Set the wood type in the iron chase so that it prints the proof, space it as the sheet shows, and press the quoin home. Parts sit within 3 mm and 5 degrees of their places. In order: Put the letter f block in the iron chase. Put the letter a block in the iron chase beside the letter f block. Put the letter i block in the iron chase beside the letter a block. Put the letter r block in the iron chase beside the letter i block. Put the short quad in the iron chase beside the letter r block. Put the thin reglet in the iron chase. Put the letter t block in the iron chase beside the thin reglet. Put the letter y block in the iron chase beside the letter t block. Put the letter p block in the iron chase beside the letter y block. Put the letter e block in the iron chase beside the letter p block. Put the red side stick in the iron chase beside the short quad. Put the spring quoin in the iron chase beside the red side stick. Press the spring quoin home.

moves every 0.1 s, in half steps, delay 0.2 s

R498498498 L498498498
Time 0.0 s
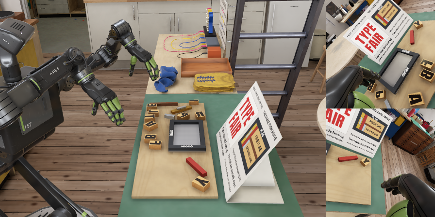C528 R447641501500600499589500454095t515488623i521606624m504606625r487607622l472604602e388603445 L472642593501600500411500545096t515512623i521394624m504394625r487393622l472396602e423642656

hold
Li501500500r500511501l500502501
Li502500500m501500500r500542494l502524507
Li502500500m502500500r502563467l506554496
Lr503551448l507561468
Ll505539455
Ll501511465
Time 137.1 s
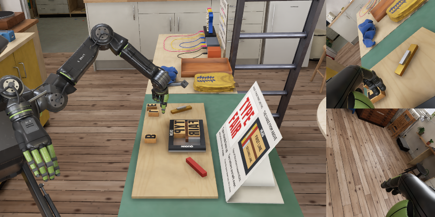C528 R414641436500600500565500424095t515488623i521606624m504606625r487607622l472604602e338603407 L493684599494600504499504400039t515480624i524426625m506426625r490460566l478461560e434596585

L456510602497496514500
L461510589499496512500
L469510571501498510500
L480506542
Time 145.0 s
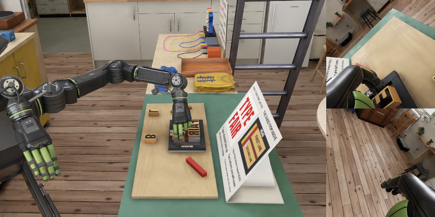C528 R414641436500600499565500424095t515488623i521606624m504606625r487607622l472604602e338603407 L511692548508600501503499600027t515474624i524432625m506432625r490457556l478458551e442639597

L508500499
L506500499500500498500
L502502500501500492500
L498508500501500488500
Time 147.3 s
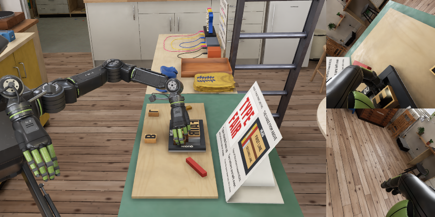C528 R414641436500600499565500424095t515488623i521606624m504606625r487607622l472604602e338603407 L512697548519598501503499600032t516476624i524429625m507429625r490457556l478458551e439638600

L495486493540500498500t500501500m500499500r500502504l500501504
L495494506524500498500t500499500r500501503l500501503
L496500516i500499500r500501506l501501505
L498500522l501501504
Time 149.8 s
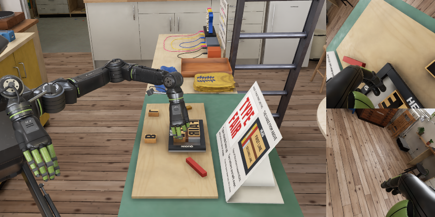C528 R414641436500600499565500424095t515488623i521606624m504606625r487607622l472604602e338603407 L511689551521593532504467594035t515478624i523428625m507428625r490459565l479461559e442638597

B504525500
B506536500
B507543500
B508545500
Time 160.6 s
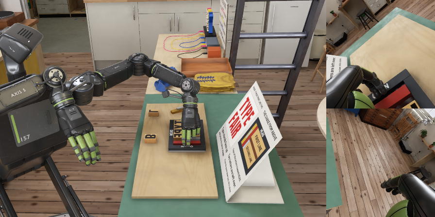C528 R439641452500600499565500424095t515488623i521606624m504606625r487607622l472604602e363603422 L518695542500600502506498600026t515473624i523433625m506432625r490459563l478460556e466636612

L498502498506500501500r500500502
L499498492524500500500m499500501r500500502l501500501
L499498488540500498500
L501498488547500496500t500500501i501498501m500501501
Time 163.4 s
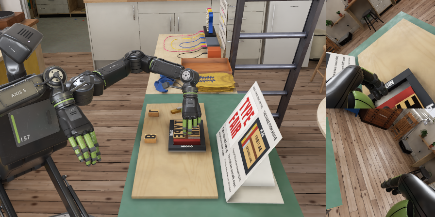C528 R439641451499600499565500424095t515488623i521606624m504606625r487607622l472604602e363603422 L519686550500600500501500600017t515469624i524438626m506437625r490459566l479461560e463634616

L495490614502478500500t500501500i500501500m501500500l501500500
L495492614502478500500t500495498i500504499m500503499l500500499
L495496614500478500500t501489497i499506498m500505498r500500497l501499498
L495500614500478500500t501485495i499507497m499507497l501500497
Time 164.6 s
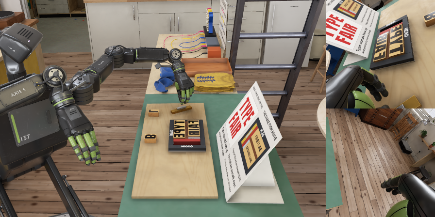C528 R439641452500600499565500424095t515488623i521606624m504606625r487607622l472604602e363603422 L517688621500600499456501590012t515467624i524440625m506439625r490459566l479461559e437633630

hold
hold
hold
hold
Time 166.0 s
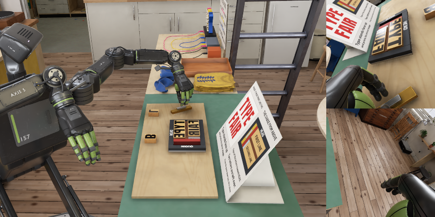C528 R439641452500600499565500424095t515488623i521606624m504606625r487607622l472604602e363603422 L516693623500600500455500589013t515467624i524439625m506439625r490459566l479461560e437635630

L498504498
L498502500m500498501
Lt501496499i499503499m500500501r500500499l500500499
Lt501491498i499505499m500502500r500500497l500500497
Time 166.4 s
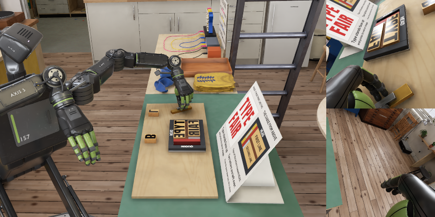C528 R439641452500600499565500424095t515488623i521606624m504606625r487607622l472604602e363603422 L516698622500600500455500589012t515467624i524439625m506440624r490459566l479461560e437637630

Lt502486496i499507498m500505499l501500497
Lt501485495i499506498m500506498r500500497
Li499507498m500506498r500500497l501499497
Lt501486495
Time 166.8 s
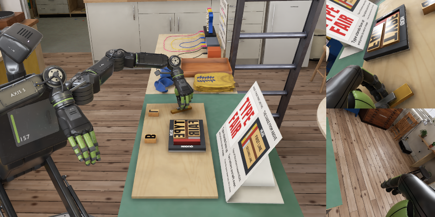C528 R439641452500600499565500424095t515488623i521606624m504606625r487607622l472604602e363603422 L516698623500600500455500589008t515464624i523442625m506441624r490459563l479461557e437637630

Lr500500497
Li499507497r500500497l500500498
L498498500
L498474500r499499497l500500498
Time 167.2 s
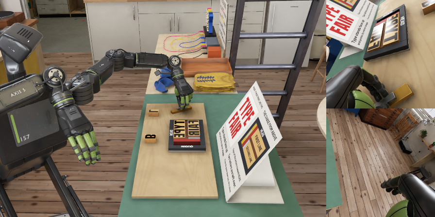C528 R439641452500600499565500424095t515488623i521606624m504606625r487607622l472604602e363603422 L516698623500600499455501589008t515464623i523442625m506442624r491459560l479460554e437637630

L499448494
L499436468498506498500
L500440440494512497500r500499499l500499499e498480498
L500456416492514497500e506488499
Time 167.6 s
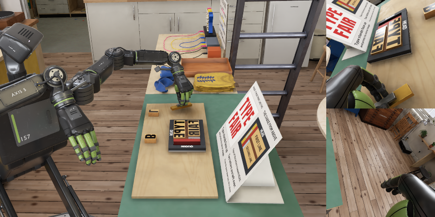C528 R439641452500600499565500424095t515488623i521606624m504606625r487607622l472604602e363603422 L516691622500600500455500589007t515464623i524442625m506441624r490459557l479460552e437635630

L502474400490518497500e508498497
L504484394488520497500m499506497r500499499l500499499e519504494
L502488396488520497500
L502490396488518495500
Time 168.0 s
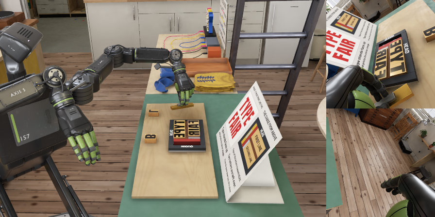C528 R439641452500600499565500424095t515488623i521606624m504606625r487607622l472604602e363603422 L517684603502600494467507594007t515464623i524442625m506441624r490458557l478459551e437632630

L500494396488518495500
L500500398490518495500
L501504402490518495500
L501506402491518493500
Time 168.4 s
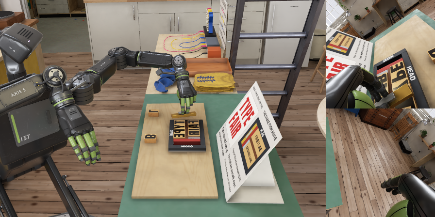C528 R439641452500600499565500424095t515488623i521606624m504606625r487607622l472604602e363603422 L517683580504599485481515597007t515464623i524442625m506441624r490457556l478458551e442634628

L501508402491516493500
L501510404491516493500
L501512408491516493500
L500510420491514493500
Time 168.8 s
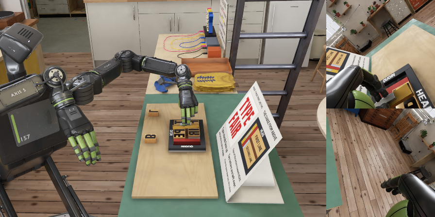C528 R439641452500600499565500424095t515488623i521606624m504606625r487607622l472604602e363603422 L518685556506597477496523597007t515464623i524442625m506441624r490457556l478458551e452638623

L498508438492512495500
L499502466
L499498488
hold
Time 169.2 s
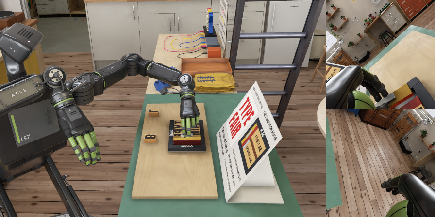C528 R439641451500600499565500424095t515488623i521606624m504606625r487607622l472604602e363603422 L519688542507596472505528596007t515464623i524442625m506441624r490457556l478458551e458639620

hold
hold
hold
L498496502
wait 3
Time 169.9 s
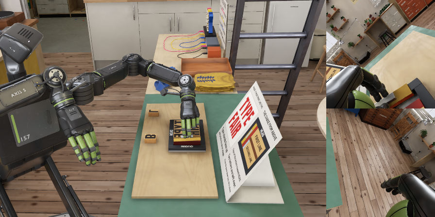C528 R439641451500600499565500424095t515488623i521606624m504606625r487607622l472604602e363603422 L519688542507596472505528596007t515464623i524442625m506441624r490457556l478458551e458639619

L498498500
L498502498
L498506498
L500508496498498500500
L500508496
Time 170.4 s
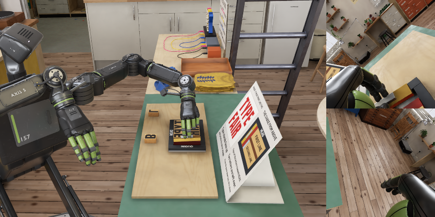C528 R439641451500600499565500424095t515488623i521606624m504606625r487607622l472604602e363603422 L519688542507596472505528596007t515464623i524442625m506441624r490457556l478458551e458639619

L500508496
L498506496
L496506498500500502500
L492504497t503487496m500507497
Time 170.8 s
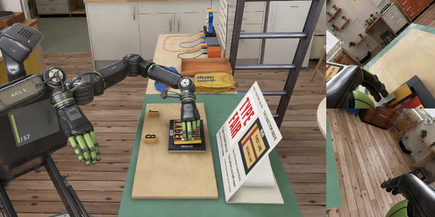C528 R439641451500600499565500424095t515488623i521606624m504606625r487607622l472604602e363603422 L519691541507595471504529596007t515464623i524442625m506441624r490457556l478458551e459639619

L490502499
L488498499
L494500499501500508500
L500502502500502516500
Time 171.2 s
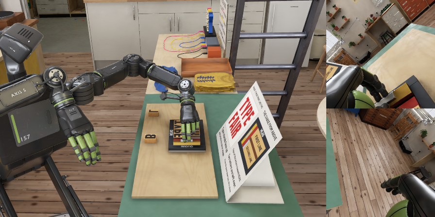C528 R439641451500600499565500424095t515488623i521606624m504606625r487607622l472604602e363603422 L518692541506595471504529596007t515464624i523442625m506442624r490457556l478458551e459639619

L502502504501502514500
L499500508
L499500508508500501500
L500498502516500500500
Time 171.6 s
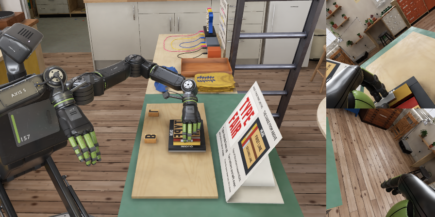C528 R439641451500600499565500424095t515488623i521606624m504606625r487607622l472604602e363603422 L519693541498596471502529596008t515465624i523442625m506442624r490457556l478458551e461640617

L499498494524502500500
L499500490532502499500
L499504490530500499500
L497506492520498498500
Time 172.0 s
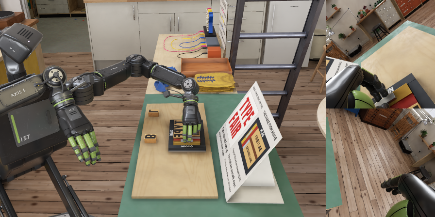C528 R439641451500600499565500424095t515488623i521606624m504606625r487607622l472604602e363603422 L519693542498599484503516599007t516464624i524441625m506442624r490457556l478458551e463639616

L496504496512500499500
hold
hold
hold
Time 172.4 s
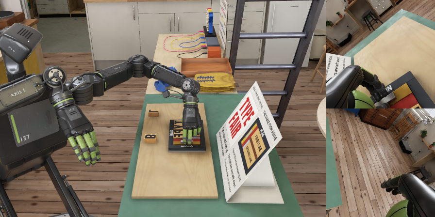C528 R439641451500600499565500424095t515488623i521606624m504606625r487607622l472604602e363603422 L519694541499600499503501600007t515464624i524442625m506442624r490457556l478458551e466639613

L498496500500500500500
hold
hold
hold
hold
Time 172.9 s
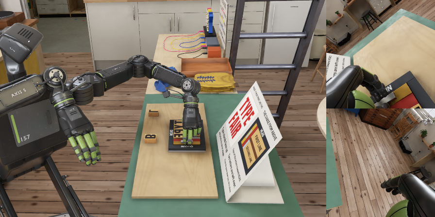C528 R439641451500600499565500424095t515488623i521606624m504606625r487607622l472604602e363603422 L519694541499600499503501600008t516464624i524442625m506442624r490457556l478458551e466639613

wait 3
L498498500t501490497i499505498m500504498
L498500500t500497499i500502499m500501499
L498502500t500501500i500499500m500499500
Lt500502500i500498500m500499500
hold
L498500500
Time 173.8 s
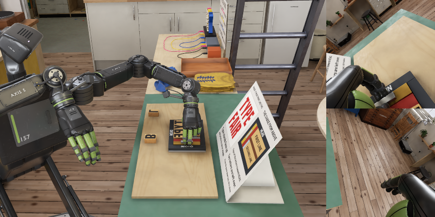C528 R439641451500600499565500424095t515488623i521606624m504606625r487607622l472604602e363603422 L519694541499600499502501600010t516465624i524440625m506440624r490457556l478458551e466639613

hold
Li500501500
L498496500t500502501
L498492498
L500486498
L500476496502502498500t500501500i500499500r500501501l500501501
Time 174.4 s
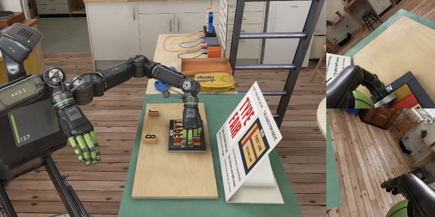C528 R439641451500600499565500424095t515488623i521606624m504606625r487607622l472604602e363603422 L519694541499600499503501600011t516465624i524440625m506440624r490457556l478458551e466639613

L501472494502504498500m500499501r500503503l501503503
L498480496t500501500i500498501m500498501r500502506l500501504
Ll500501503
Lt500501500r500500503l500500505
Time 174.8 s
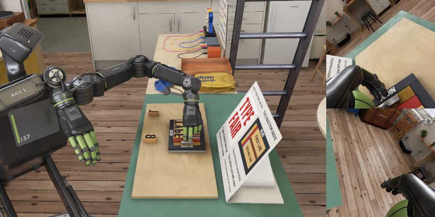C528 R439641451500600499565500424095t515488623i521606624m504606625r487607622l472604602e363603422 L519690540499600500504500600013t516467624i524439625m506440624r490459557l478459552e467639612

Lr500500502l501501504
Li500499500r500500502
Lt517496500i501487501m500493502r500500502
Lt540476490i503457497m501467506r500501518l501502506
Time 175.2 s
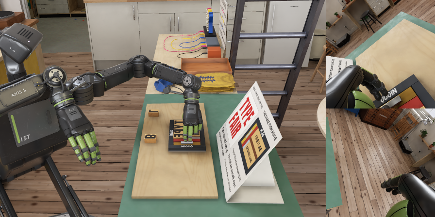C528 R439641451500600499565500424095t515488623i521606624m504606625r487607622l472604602e363603422 L519689540499600500504500600015t515468624i524438626m506438625r490460562l478461557e467639612

Lt548458475i503436484m500436497r496475551l496491532
Lt532446461i501439474m498427481r492422549l487455545
Lt503448458i500464478m498445473r492400517l477422523
Lt488466472r497425488l483427495
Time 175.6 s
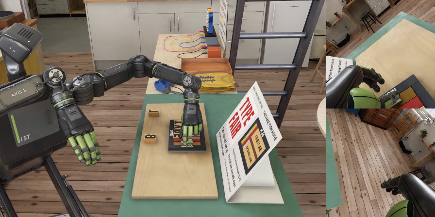C528 R439641451500600499565500424095t515488623i521606624m504606625r487607622l472604602e363603422 L519690540499600500504500600033t554448616i527397624m507404631r490461586l481462569e467639612

Lt495488488m499490491l490463485
Lt499502502i496509508m499507506r501496497l498491493
Lt498516511i491541524m499550522r501529514l501509507
Lt486529514i491572525m500593502r504573510l509542514
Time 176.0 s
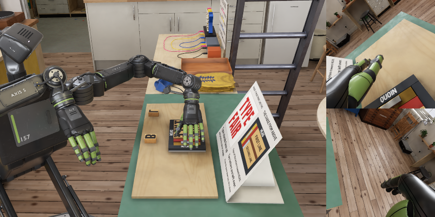C528 R439641451500600499565500424095t515488623i521606624m504606625r487607622l472604602e363603422 L519690540499600500504500600028t560399575i527362602m504349605r483362604l457383590e467639612

Lt474540507i495577512m502592463r506591472l518572493
Lt468542495i499549501m503554452r506565448l517565465
Lt477527492i501521497r503526458l519532458
Lt488515495i500504499m500502491
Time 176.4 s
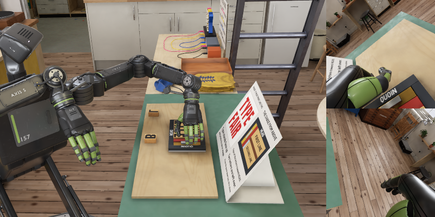C528 R439641451500600499565500424095t515488623i521606624m504606625r487607622l472604602e363603422 L519690540499600500504500600000t541432588i516438628m505451596r488450599l463447596e467639612

Lm500501495r500500494l500500492
L498500500t499502499i500504499m500500496l500500497
L498512500t498502499i500504499
L498522500
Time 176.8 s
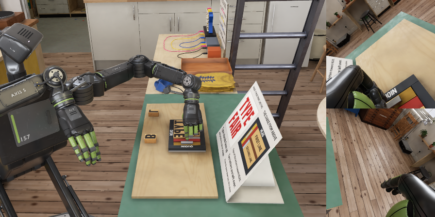C528 R439641451500600499565500424095t515488623i521606624m504606625r487607622l472604602e363603422 L519690540499600500504500600000t524454582i517449626m506457577r490461569l478461561e467639612

L498522498
L498514498t499501500
L498516502
L498520504i500498501
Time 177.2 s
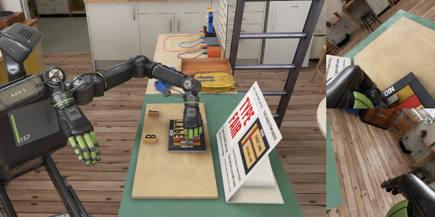C528 R439641451500600499565500424095t515488623i521606624m504606625r487607622l472604602e363603422 L519693540499600499504501600000t522456581i517453624m506456574r490460566l478461560e467639612

L498524504
L497528506i499496501
L497528506
Li499493502
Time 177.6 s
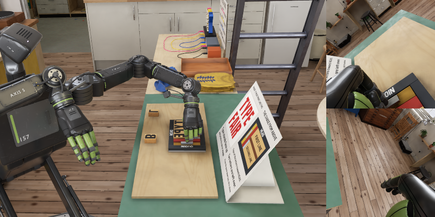C528 R438641451500600499565500424095t515488623i521606624m504606625r487607622l472604602e363603422 L520693539500600498504502600000t521456581i518456623m506456574r490460566l478461560e467639612

Li498491503
L497524506
L497516506
L497504506
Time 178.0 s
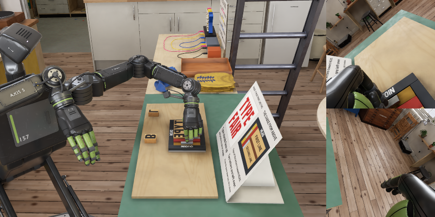C528 R438641452500600499565500424095t515488623i521606624m504606625r487607622l472604602e363603422 L519693539500600498504502600000t521457581i518456623m506456574r490460566l478461560e468639612

L498494504i499492502
L498486502502500500500i499493502
Li499496501
Li500501500
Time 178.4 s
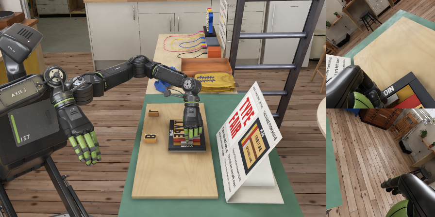C528 R439641452499600499565500424095t515488623i521606624m504606625r487607622l472604602e363603422 L520693541499600500504500600000t521456581i517450625m506456574r490460566l478461560e467639612

Li500503499
L498496500
L498490500
L498470500
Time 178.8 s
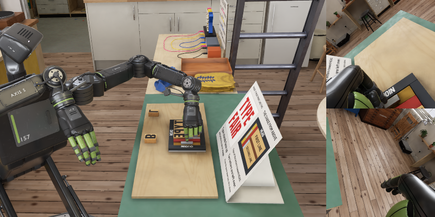C528 R439641451500600499565500424095t515488623i521606624m504606625r487607622l472604602e363603422 L519692540499600500504500600000t521456581i517451625m506456574r490460566l478461560e467639612

L492446499
L478422502
L465410505
L457406506
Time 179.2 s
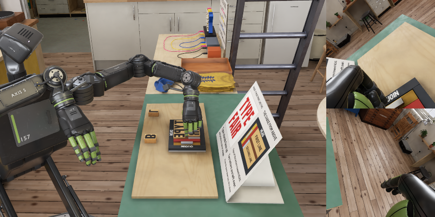C528 R439641451499600499565500424095t515488623i521606624m504606625r487607622l472604602e363603422 L518684540499600500504500600000t521456581i517452625m506456574r490460566l478461560e467638612

L455410504
L461424504
L472444503
L484470500
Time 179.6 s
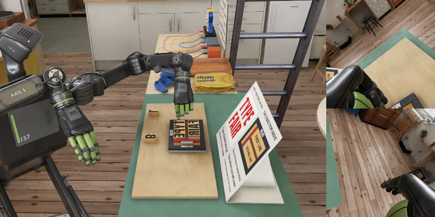C528 R439641451500600499565500424095t515488623i521606624m504606625r487607622l472604602e363603422 L510664542500600500504500600000t521456581i517452625m506456574r490460566l478461560e464638615

hold
hold
hold
hold
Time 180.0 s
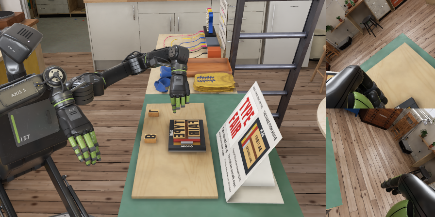C528 R439641451500600499565500424095t515488623i521606624m504606625r487607622l472604602e363603422 L507659542499600500504500600000t521456581i517452625m506456574r490460566l478461560e463637615

Li500499500
Lt499499509i499490503m500500505r500500501
Lt497510531i499471505m499498522r500501516l501502507
Lt495535542i501459502m498475543r498486542l500498529
Lt495553532i503454497m498443544r497456553l497472547
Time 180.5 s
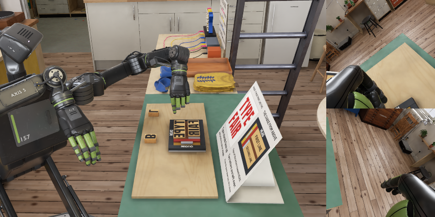C528 R439641451500600499565500424095t515488623i521606624m504606625r487607622l472604602e363603422 L507659542499600500504500600000t521456586i516446626m506457577r490460567l478462560e463637615

Lt497542514i505469496m499441527r497441538l492443537
Lt499524500i504484496m500468508r499448513l494439513
Lt499510498m500486499r501475501l499465497
Lr501487498l501486495
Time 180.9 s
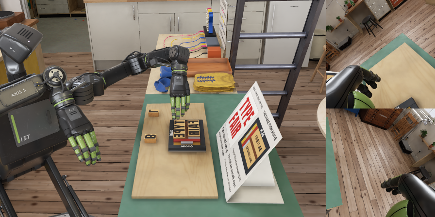C528 R439641451500600499565500424095t515488623i521606624m504606625r487607622l472604602e363603422 L507659542499600500504500600092t515506625i520397625m504401626r487413624l472423610e463637615

Li500499500m500495499l501494497
Lt500501500
Ll500497498
hold
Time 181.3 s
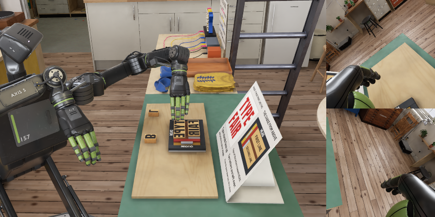C528 R439641451500600499565500424095t515488623i521606624m504606625r487607622l472604602e363603422 L507659542499600500504500600096t515512623i521394624m504394625r488394622l472397603e463637615

hold
hold
hold
hold
